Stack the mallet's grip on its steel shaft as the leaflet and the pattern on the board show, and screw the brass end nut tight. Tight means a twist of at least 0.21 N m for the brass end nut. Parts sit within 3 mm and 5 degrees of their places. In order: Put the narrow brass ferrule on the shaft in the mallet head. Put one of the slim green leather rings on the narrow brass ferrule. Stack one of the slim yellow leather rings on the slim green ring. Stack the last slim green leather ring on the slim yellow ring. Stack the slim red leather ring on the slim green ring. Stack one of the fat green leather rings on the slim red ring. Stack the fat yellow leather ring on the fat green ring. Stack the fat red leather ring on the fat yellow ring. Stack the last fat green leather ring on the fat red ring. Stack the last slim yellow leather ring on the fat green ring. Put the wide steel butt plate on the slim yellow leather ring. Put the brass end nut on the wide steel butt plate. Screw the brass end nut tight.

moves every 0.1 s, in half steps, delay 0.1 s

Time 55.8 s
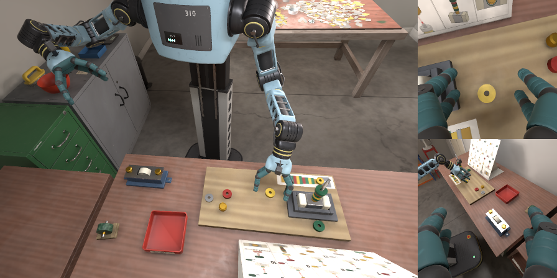C550 R395596389567555451435512425112t519434631i519566631m481566631r481434631e364596486 L544673334480584449407500537086t519551631i519449631m481449631r481551631e553629439

hold
hold
hold
L503498500
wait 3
L502516501t500495500i500506500m500506500r500495500
L500530503t500489500i500512500m500512500r500489500
L500538503500500503500t500489500m500512500r500489500
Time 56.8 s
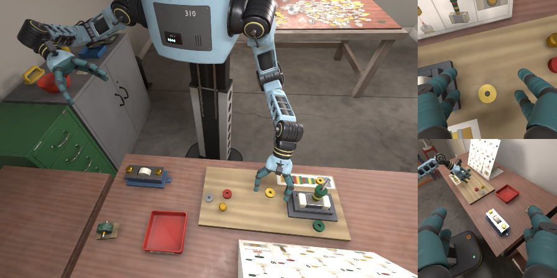C550 R395596389567555451435512425112t519434631i519566631m481566631r481434631e364596486 L545674334480584449407500537084t519550631i519450631m481450631r481551631e554629438

L502534504t500489500i500512500m500512500r500489500
L503528503t500489500i500512500m500512500r500489500
L502520501t500488500i500512500m500512500r500488500
Lt500488500i500512500m500512500r500488500
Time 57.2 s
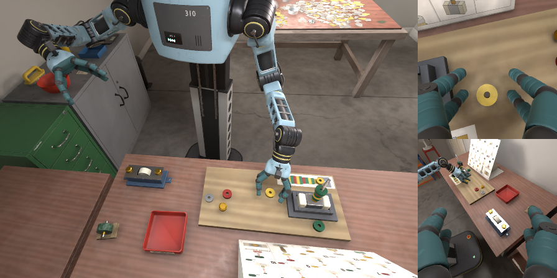C550 R395596389567555451435512425112t519434631i519566631m481566631r481434631e364596486 L545680334479584449407499537056t519536631i519464631m481464631r481538631e553629438

Lt500489500i500511500m500511500r500488500
Lt500494500i500506500r500494500
Lt500496500i500505500m500506500r500494500
Lt500499500i500501500r500498500
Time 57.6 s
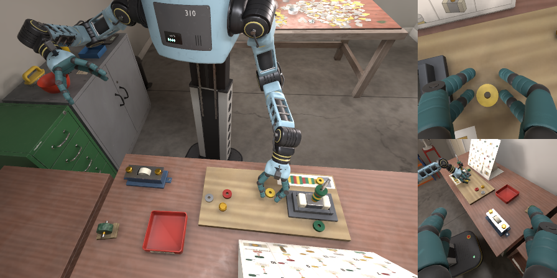C550 R395596389567555451435512425112t519434631i519566631m481566631r481434631e364596486 L545681334480584449407500537030t519523631i519476631m481473632r481526632e553629438

L502504501t500495498i500506498m500507498r500493498
L502498501t500499500i500501500m500505500r500496500
L502486501m500506500r500497500e495502503
L503458500500496500500t500502501m500505500
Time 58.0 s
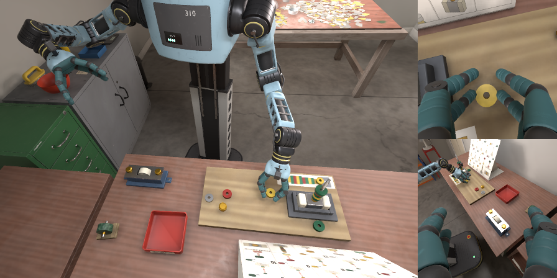C550 R395596389567555451435512425112t519434631i519566631m481566631r481434631e364596486 L545680334480584449407500537024t519520631i519480631m481476631r481522631e553629438

L506430499500490500500
L515404497500486500500m500504499r500497499
L525388495500482500500m500504499e506500487
L536384488500482500500e510500475
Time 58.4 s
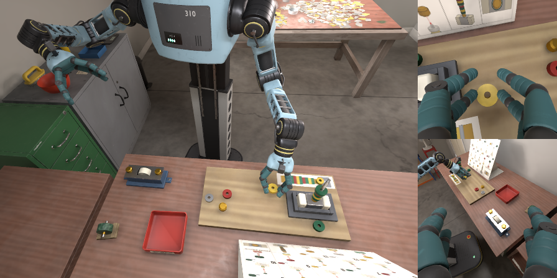C550 R395596389567555451435512425112t519434631i519566631m481566631r481434631e364596486 L546668334482584448405500532026t519521631i519479631m481477632r481523632e553629439

L544386484500480500500m500505499r500496499e515500463
L554390482500482500500e523498452
L560392479500482500500e530496444
L570396477500482500500e534492435
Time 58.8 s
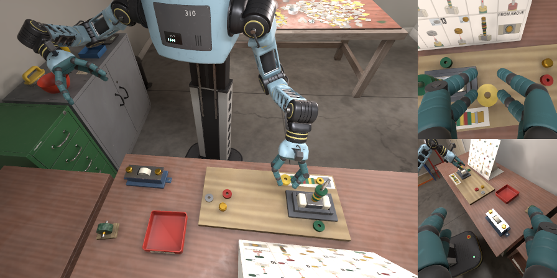C550 R395596389567555451435512425112t519434631i519566631m481566631r481434631e364596486 L554649331488584447402500521026t519521631i519479631m481478631r481523631e556629433

L578402473500482500500r500495499e554478436
L589418469500486500500e569466443
L596438467e566462450
L588468471e545470464
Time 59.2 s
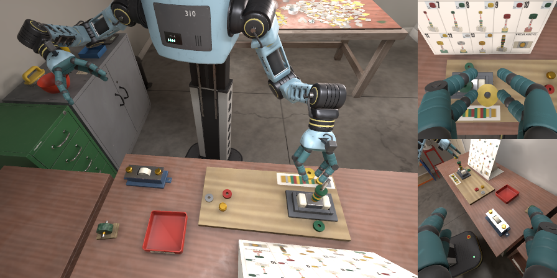C550 R395596389567555451435512425112t519434631i519566631m481566631r481434631e364596486 L567633326493584446401499512026t519521631i519479631m481478631r481523631e564626423

L570494477m500505498r500494498e525482479
L544506487
hold
hold
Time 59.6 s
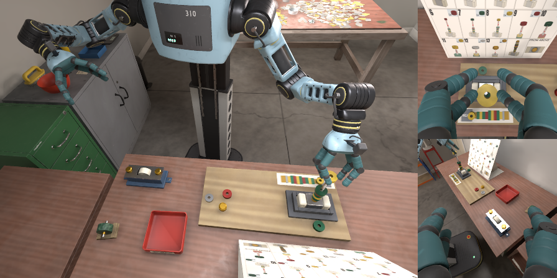C550 R395596389567555451435512425112t519434631i519566631m481566631r481434631e364596486 L578632322493584446401499511026t519521631i519479631m481478631r481522631e570622418

Lr500494499
Lm500506499
hold
hold
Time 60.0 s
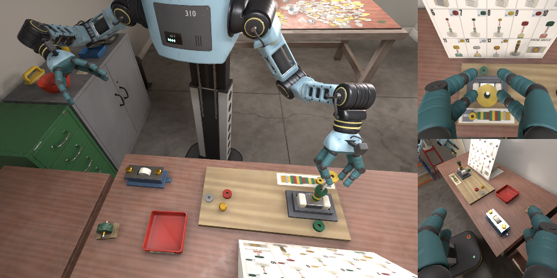C550 R395596389567555451435512425112t519434631i519566631m481566631r481434631e364596486 L579632322494584446401500511026t519521631i519479631m481478631r481522631e571622418

Lm500507498r500493498
L499502502
L499508502
L499514502
L499518502
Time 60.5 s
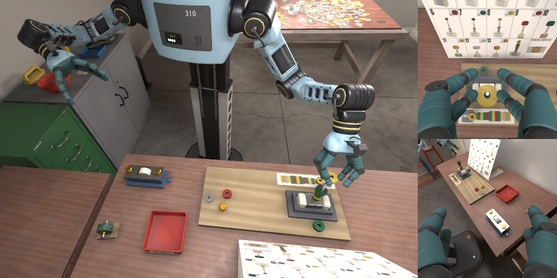C550 R395596389567555451435512425112t519434631i519566631m481566631r481434631e364596486 L579632322494584446401500511026t519521631i519479631m481478631r481522631e570622418

L499522502
L500524503m500507498
L500530503r500492498
L502536504
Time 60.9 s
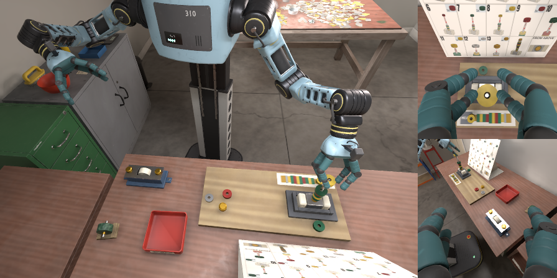C550 R395596389567555451435512425112t519434631i519566631m481566631r481434631e364596486 L578636321494584446401500511026t519521631i519479631m481478631r481522631e570623419

L500546503m500508498e484510513
L500554503e481512513
L500554503e481510513
L500544503e488508511
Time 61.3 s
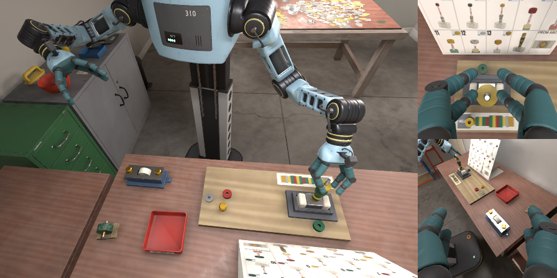C550 R395596389567555451435512425112t519434631i519566631m481566631r481434631e364596486 L578645321493584446401499511026t519521631i519479631m481478631r481522631e568624421

L500528503
L500514503
Lr500491498
hold
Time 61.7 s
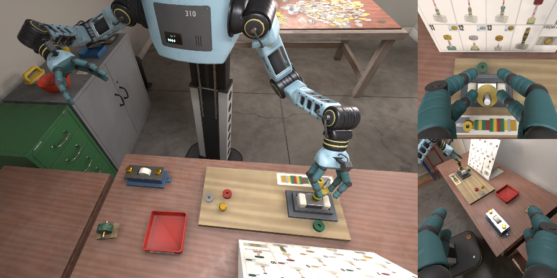C550 R395596389567555451435512425112t519434631i519566631m481566631r481434631e364596486 L578649322494584446401500511026t519521631i519479631m481478631r481522631e566625423

hold
L502498501t500512500i500488500m500496500r500504499
L501496506t500524500i500476500m500481500r500519500
L500494528t500528500i500472500m500470500r500530499
L497494557501500498500m500474499
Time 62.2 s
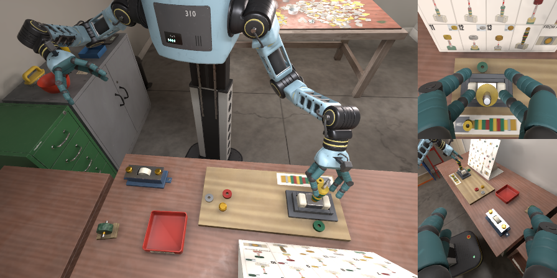C550 R395596389567555451435512425112t519434631i519566631m481566631r481434631e364596486 L578649322494584446401500511056t519537632i519465632m481469632r481531631e566625423

L481494587t500509499m500485499r500516499e477506579
L458498602501502498500r500506500e462506595
L427506593500508500500e452506595
L402516573500514500500e452502582
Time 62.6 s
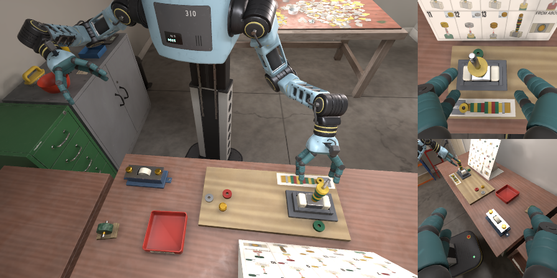C550 R395596389567555451435512425112t519434631i519566631m481566631r481434631e364596486 L572649338494584446401501512085t519551631i519450631m481449631r481551631e561626439

L384526545499522502500e458500558
L373532526499528502500e466500539
L370536511499534502500e475504518
L369538499499536502500e479508501
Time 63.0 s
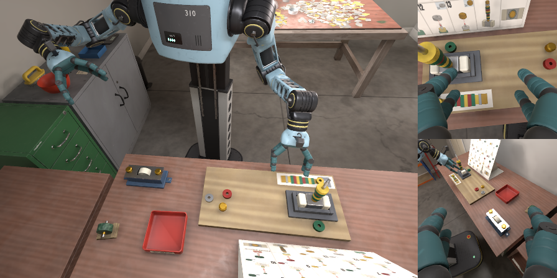C550 R395596389567555451435512425112t519434631i519566631m481566631r481434631e364596486 L554653344488584446403501524085t519551631i519449631m481449631r481551631e555626446

L371540491499536504500e482510488
L373542485499534504500e482512475
L373544479497534503500e482516465
L374546475499536502500e481518456
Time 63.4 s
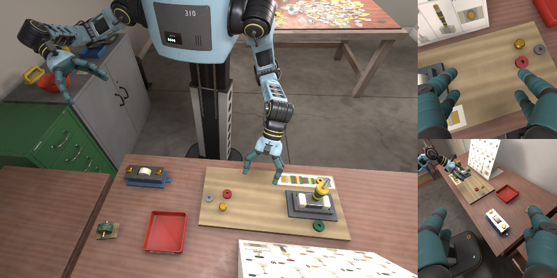C550 R395596389567555451435512425112t519434631i519566631m481566631r481434631e364596486 L532660342477583450410501543085t519551631i519449631m481449631r481551631e552628446

L376548472499536502500e480518448
L383550470499534502500e479516444
L405548474497530503500e481514451
L428542480497524503500
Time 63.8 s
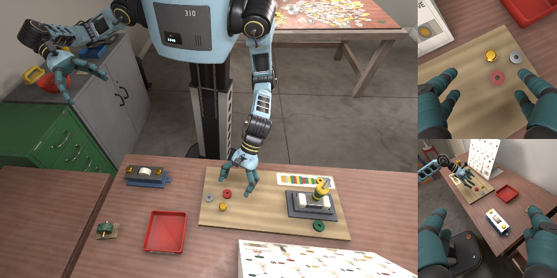C550 R395596389567555451435512425112t519434631i519566631m481566631r481434631e364596486 L511669337467583455420501560085t519551631i519449631m481449631r481551631e548631437

L459528490
hold
hold
hold
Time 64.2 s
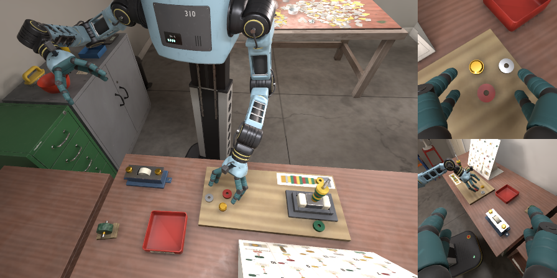C550 R395596389567555451435512425112t519434631i519566631m481566631r481434631e364596486 L504673335462582457425500566085t519551631i519449631m481449631r481551631e546632433

hold
hold
L503514497t500488500i500511500m500513500r500488500
L503530497502502501500
L504538498t500488500i500511500m500512500r500488500
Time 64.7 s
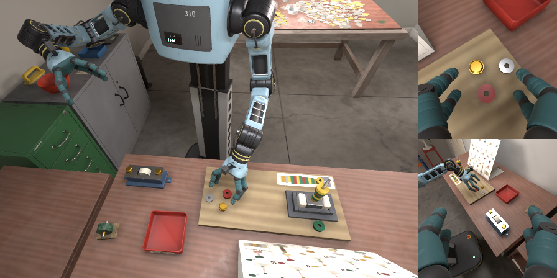C550 R395596389567555451435512425112t519434631i519566631m481566631r481434631e364596486 L504675335462582457425500566075t519545631i519454632m481454631r481547631e546632432

L503534500t500488500i500511500m500512500r500489500
L503526500t500488500i500511500m500512500r500488500
L502518501t500488500i500512500m500512500r500488500
L502510501t500489500i500512500m500512500r500488500
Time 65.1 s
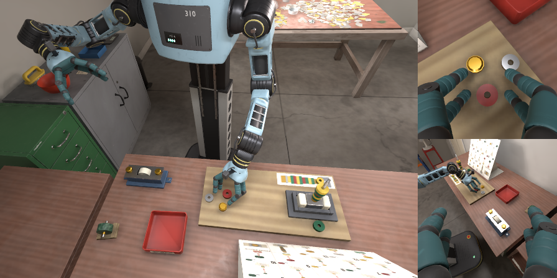C550 R395596389567555451435512425112t519434631i519566631m481566631r481434631e364596486 L504680335461582458426499567048t519530631i519466632m481468631r481533631e546632431

Lt500495500i500507500m500505500r500495500
Lt500496500i500506500m500505500r500494500
Li500504500m500505500r500494500
hold
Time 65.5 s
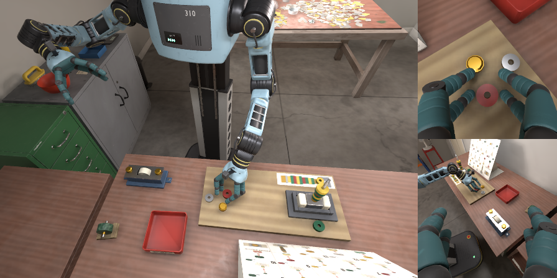C550 R395596389567555451435512425112t519434631i519566631m481566631r481434631e364596486 L504681335461582458426500567030t519522631i519476632m481473631r481527632e547632431

L502504501t500498499i500503499m500503499r500497499
L502498501t500495499i500508498m500508498r500492498
L504488501t500501500i500501499m500505499r500496499e495500503
L515462497t500502501i500499500m500505500r500496500e502498501
L532436495r500496500e514496499
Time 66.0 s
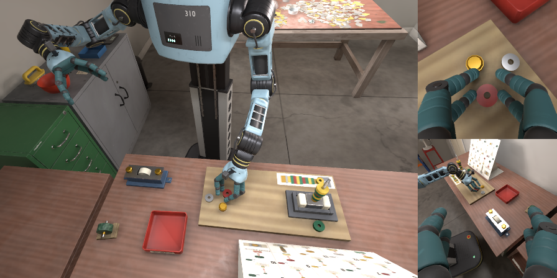C550 R395596389567555451435512425112t519434631i519566631m481566631r481434631e364596486 L504680335462582458426500567021t519519630i519481630m481476631r481524631e546632431

L556416491e532494492
L576408489500498500500m500505500r500495499e541490487
L589408485500492500500e543490486
L596412483500484500500r500494499e537490486
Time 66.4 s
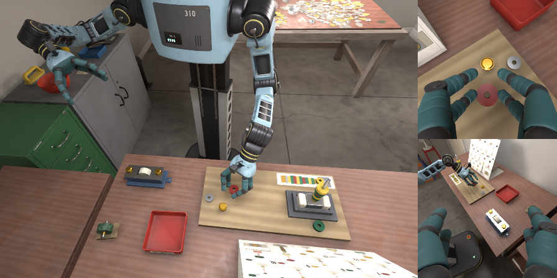C550 R395596389567555451435512425112t519434631i519566631m481566631r481434631e364596486 L512668333462582458426500567027t519522631i519479631m481477632r481524632e550631431

L602416482500476500500m500506499e529492487
L606418483500470500500e524492486
L606422483500468500500m500506498r500493498e522492482
L608424482500466500500m500506498e523492478
